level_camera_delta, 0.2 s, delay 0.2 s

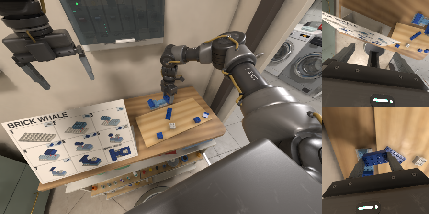R 47 518 547, 0 100 0, 55 0 -83, 62. L -274 196 288, 0 100 0, 91 0 41, 110. Head -24 48. Camera 598, 0 74 67, 100 0 0

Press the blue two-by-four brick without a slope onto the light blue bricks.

R419496510500518500489 L500500500
